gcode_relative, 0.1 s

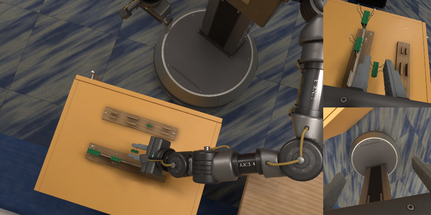R 300 -99 308, 0 0 -100, 0 -100 0, 110. L 634 114 170, 30 -68 -66, -92 -40 0, 22. Camera 636 225 1321, -14 -12 -98, -65 76 0

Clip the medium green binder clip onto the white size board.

T2 G91 G1 X7.3 Y7.1 Z1.3 A0.0 B0.0 C0.0 S19.0
